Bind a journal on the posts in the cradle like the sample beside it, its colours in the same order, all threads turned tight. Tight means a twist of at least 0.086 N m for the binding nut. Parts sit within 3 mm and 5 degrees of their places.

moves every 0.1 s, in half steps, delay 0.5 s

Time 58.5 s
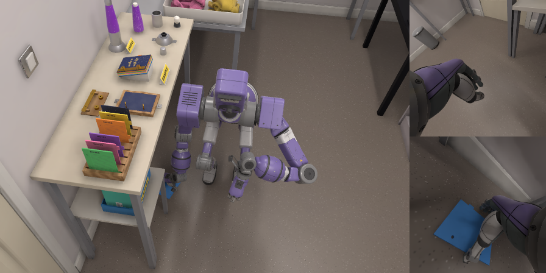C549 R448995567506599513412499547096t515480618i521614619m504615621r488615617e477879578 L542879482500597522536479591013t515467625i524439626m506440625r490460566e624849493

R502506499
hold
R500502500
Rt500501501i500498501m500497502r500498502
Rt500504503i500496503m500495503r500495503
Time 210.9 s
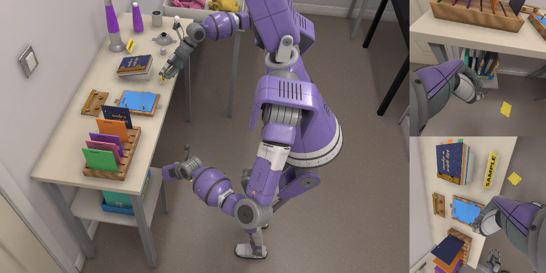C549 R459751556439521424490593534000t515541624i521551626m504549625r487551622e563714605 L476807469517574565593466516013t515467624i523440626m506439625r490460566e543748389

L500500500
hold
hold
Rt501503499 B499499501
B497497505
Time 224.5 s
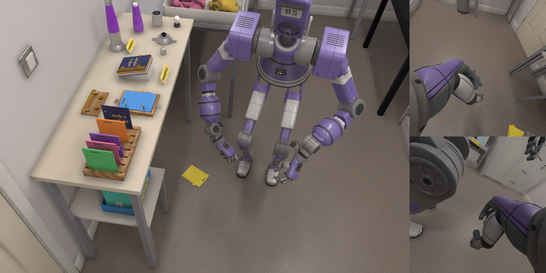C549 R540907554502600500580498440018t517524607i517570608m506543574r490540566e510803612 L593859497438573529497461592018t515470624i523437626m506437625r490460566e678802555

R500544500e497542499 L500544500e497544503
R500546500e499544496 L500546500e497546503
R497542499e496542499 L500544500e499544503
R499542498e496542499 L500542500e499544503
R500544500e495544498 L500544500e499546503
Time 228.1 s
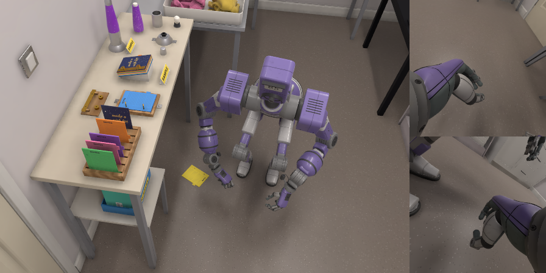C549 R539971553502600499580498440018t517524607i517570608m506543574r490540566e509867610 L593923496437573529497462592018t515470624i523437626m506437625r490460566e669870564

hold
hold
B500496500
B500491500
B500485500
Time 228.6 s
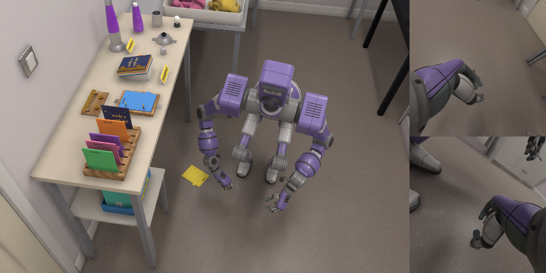C549 R540974553502600499580498440018t517524607i517570608m506543574r490540566e508868610 L593926496437573528498462592018t515470624i523437626m506437625r490460566e667872566

B500479500
B500474501
B499471501
B499469501
B499465500
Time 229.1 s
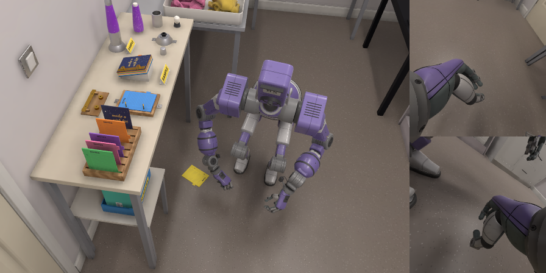C549 R537974554502600499580498440018t517524607i517570608m506543574r490540566e505868611 L590926497437573528497462592018t515470624i523437626m506437625r490460566e664872566

B500463500
B500462501
B500463501
B499464501
B499465501
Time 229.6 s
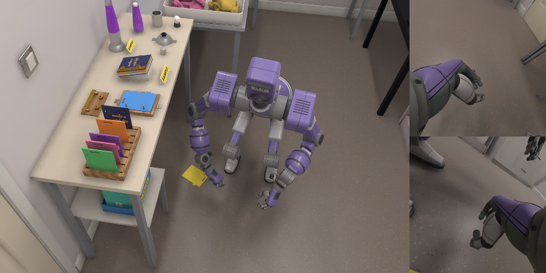C549 R524974558502600499580498440018t517524607i517570608m506543574r490540566e491868616 L577926502437573528497462592018t515470624i523437626m506437625r490460566e650872572

B500467501
L500500500 B500471500
B500475500
B499479500
B500484501
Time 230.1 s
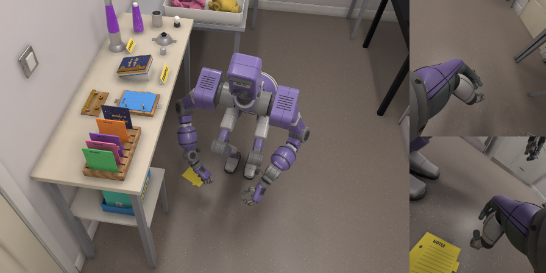C549 R505974565502600499580498440018t517524607i517570608m506543574r490540566e472868622 L559926508437573528497462592018t515470624i523437626m506437625r490460566e631872578

B500490500
hold
hold
hold
hold
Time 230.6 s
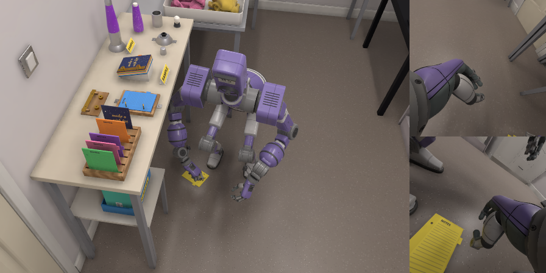C549 R492974569502600499580498441018t517524607i517570608m506543574r490540566e460868625 L546926513437573528497462592018t515470624i523437626m506437625r490460566e619872583

hold
R500508500
R500520500
R498536501
R496548501
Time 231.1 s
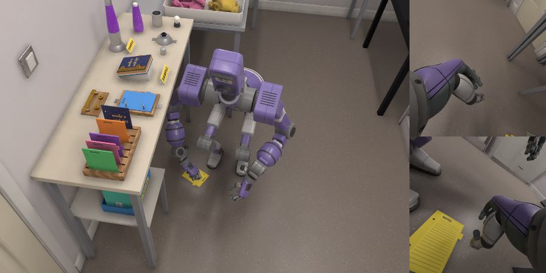C549 R491974569502600499580498441018t517524607i517570608m506543574r490540566e459868626 L544926513437573528497462592018t515470624i523437626m506437625r490460566e618872583

R499558503501500502500
R499560503
R499558503
R496554501
R499540503501500502500
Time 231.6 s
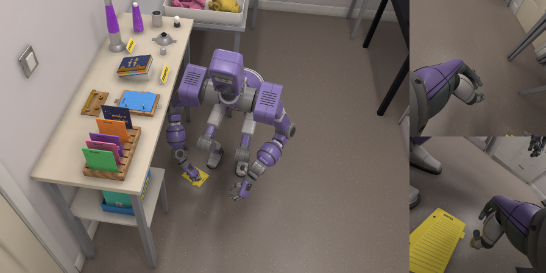C549 R490981570502600499580498441018t517524607i517570608m506543574r490540566e464872622 L544926513437573528497462592018t515470624i523437626m506437625r490460566e618872583

R499528503
R501514502
hold
hold
hold
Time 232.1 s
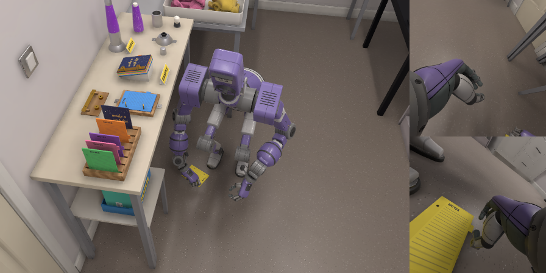C549 R490995570501600499580499440018t517524607i517570608m506543574r490540566e474879609 L544926513437573528497462592018t515470624i523437626m506437625r490460566e618872583

R496506501500498500500
R496514501
R496518501497500499500
R501518502
R502514499
R501510497
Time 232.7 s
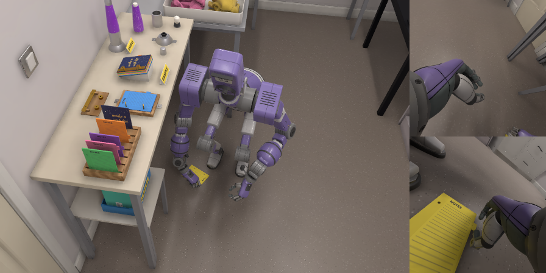C549 R490997571501600499581499441018t517524607i517570608m506543574r490540566e475880606 L544926513437573528497462592018t515470624i523437626m506437625r490460566e618872583

hold
Rt501503500i501497500
Rt501505501i501495501
hold
R503502501i500496501
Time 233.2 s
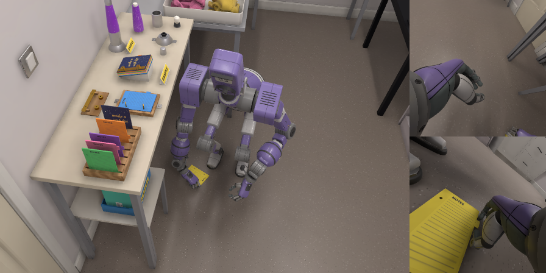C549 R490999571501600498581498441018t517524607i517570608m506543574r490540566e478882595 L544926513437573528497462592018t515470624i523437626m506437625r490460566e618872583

Ri500495501
hold
Rt500500501
Ri501495500
hold
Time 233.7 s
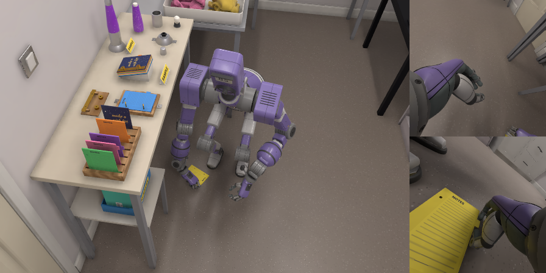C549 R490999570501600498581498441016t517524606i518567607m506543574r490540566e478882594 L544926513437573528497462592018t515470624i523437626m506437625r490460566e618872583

hold
Ri500496501
hold
Rt500500501i500496501
Ri500496501
hold
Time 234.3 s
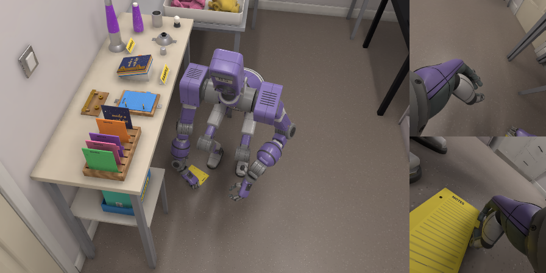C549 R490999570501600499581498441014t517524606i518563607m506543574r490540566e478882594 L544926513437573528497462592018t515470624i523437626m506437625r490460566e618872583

Ri501495501
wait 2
Ri500495500
hold
Ri500495500
hold
Ri501495500
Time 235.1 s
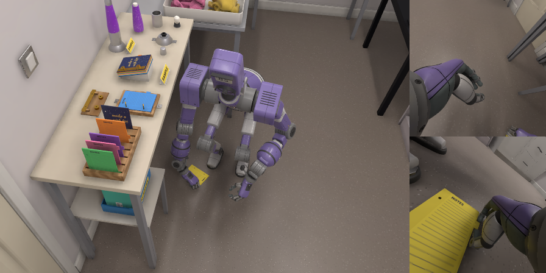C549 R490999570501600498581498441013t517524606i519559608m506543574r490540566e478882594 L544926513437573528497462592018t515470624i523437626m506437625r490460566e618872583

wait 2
Rt500502500i500499500
Rt499504499i500497498m500500498r500500498
Rm500500497r500500497
Rt500503500m500500497r500500497
Rm500500497r500500498
Rr500501498
hold
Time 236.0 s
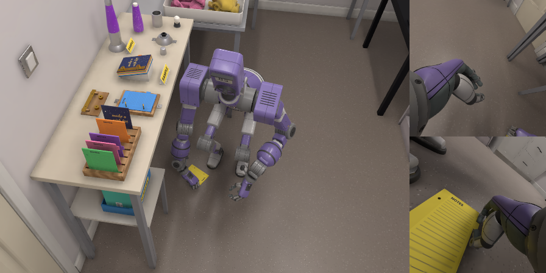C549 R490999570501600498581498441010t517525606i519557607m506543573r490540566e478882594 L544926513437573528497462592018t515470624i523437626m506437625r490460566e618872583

R501502502
hold
hold
Re492498488
hold
hold
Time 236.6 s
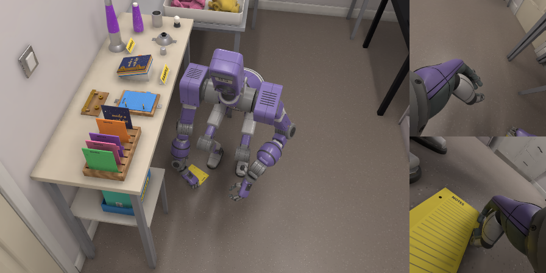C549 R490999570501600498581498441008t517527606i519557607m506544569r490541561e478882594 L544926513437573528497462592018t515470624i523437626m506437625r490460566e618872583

hold
R503498501495500504500e476496529 L502506499i500499500m500499500
R502488495491498510500e461488564 L504512501501498502500t500501500
R506480494487498511500e465486569 L507520502503498503500
R507478489486498509500m500500499 L510528503503496503500
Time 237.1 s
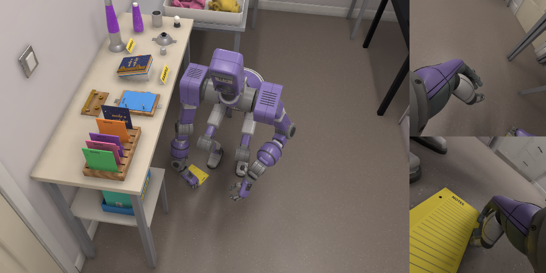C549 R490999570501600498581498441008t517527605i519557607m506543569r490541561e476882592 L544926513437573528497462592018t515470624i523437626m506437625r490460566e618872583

R507484485489496506500 L511534502504496505500
R510490480492494503500t500501499 L512536504504496505500
R512496475496490501500i501496498 L512534504504496505500
R518496473496488501500 L512536504502496506500
R521494469495486504500 L512536504502496506500
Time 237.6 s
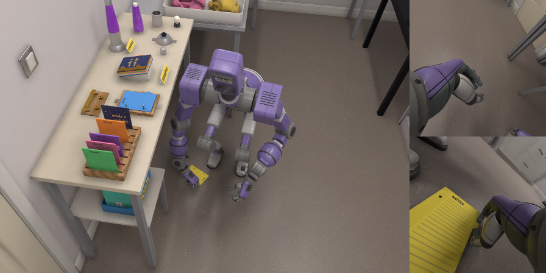C549 R490998569495599491581499442008t518527606i518557608m506543569r490541561e470879604 L545929513436571528497460592020t515471624i523436626m506436625r490460566e619872583

R525492468493482504500 L513534502503496503500
R528490463493478504500 L513534502503496503500
R532490464491476503500 L511536502504496505500
R534488465489474504500 L510536505504496505500
R539486466489472504500 L510534505504496505500
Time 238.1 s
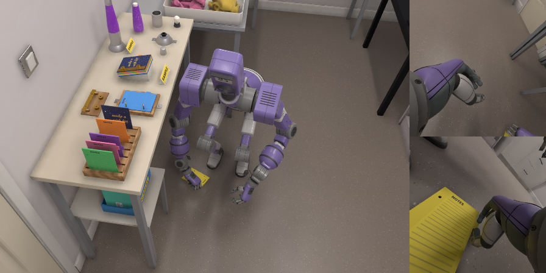C549 R493996562493599485586499449008t518527606i519557608m506543568r490541561e469879602 L548938515431567528495457590020t515471624i523436626m506436625r490460566e620871582

R540484463487470505500 L506534506504496505500
R539484466486472503500 L499534511503496503500
R539484466486474503500 L494534513503496503500
R535482467486476503500 L488532515501496504500
R532482470486478503500 L488532515501496504500
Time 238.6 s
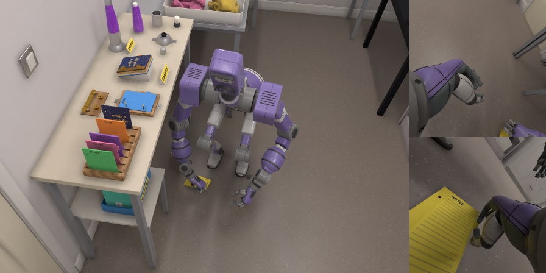C549 R501993553493597476595499468008t518527606i519557608m506543568r490541561e468880597 L551947515428563528494454589020t515471624i523436626m506436625r490460566e621871579

R528480469485482501500 L489532517503498503500
R524482471485488501500 L488530515503498503500
R519482468485492501500 L488530515503496503500
R514482468485496501500 L488532515503496503500
R512482468485500501500 L486532515503498503500
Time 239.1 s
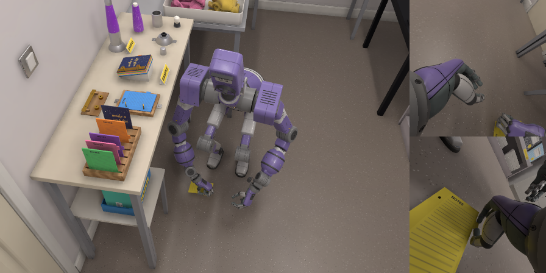C549 R511989543497593462600500492008t518527606i519557608m506543568r490541561e468880591 L550956518424560526493452587020t515471624i523436626m506436625r490460566e619873578

R514482472483500500500 L488532515501498504500
R514482474483500500500 L489532517501496504500
R511484477485500501500 L490532514503496503500
R509486478488500502500 L488532515503498503500
R512488479487500500500 L488532515503498503500
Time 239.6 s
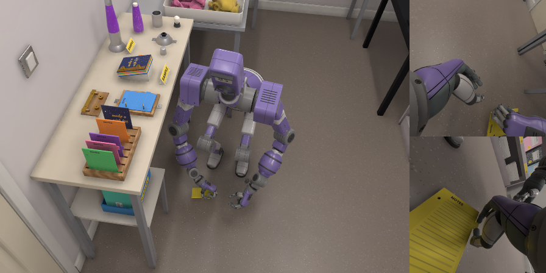C549 R517984535500587450600500500008t518527607i519556607m506543568r490541561e469880590 L546964522422556526492449586020t515471624i523436626m506436625r490460566e615875574

R512488481487500500500 L489532517503496503500
R508490487490500501500 L488532515503496503500
R506490487490500501500 L488530515501498504500
R505494490492500501500 L491522510
R506496494494500500500 L494514508501500502500
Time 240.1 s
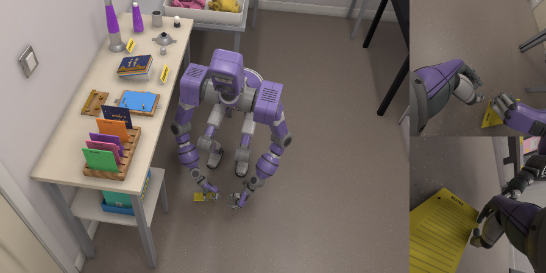C549 R520979527500579439600501500008t518527607i519556607m506543568r490541561e473881593 L543972526419553525492447584020t515471624i523436626m506436625r490460566e609878572

R502498495
hold
hold
L500502500
hold
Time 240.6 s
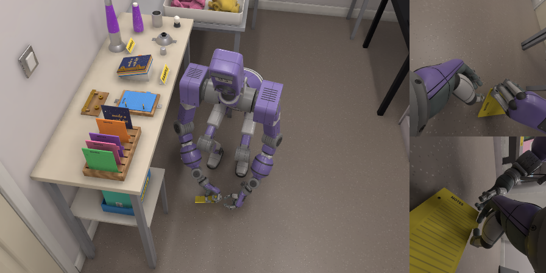C549 R522977524499573432600501500008t518527607i519556607m506543568r490541561e477882595 L540979529417550524492445583020t515471624i523436626m506436625r490460566e599881574

L500500500
hold
Le516498490
Le524498479
Le526496476
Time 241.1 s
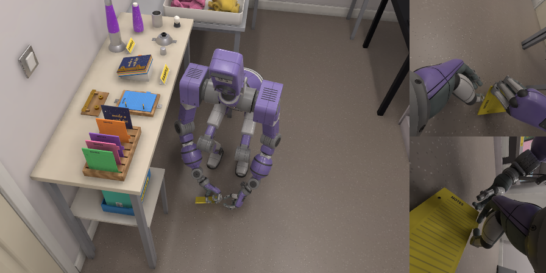C549 R522977523500573431600501500008t518527607i519556607m506543568r490541561e477882595 L540979530417549525492445583020t515471624i523436626m506436625r490460566e598881573

Le520496478
L500500500e518496479
Le514496480
hold
L501502502502498499500t500499500e509498484
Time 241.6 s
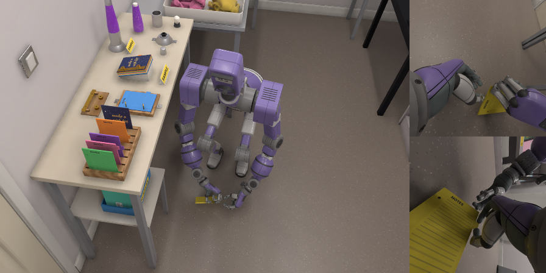C549 R522977523499573431600501500008t518527607i519556607m506543568r490541561e477882595 L540979530417550525492445583020t515471624i523436626m506436625r490460566e602881570

L498504505506496500500e506498485
L494506508513494500500
L488510515520490502500
L486512515522488503500
L484514516520490502500
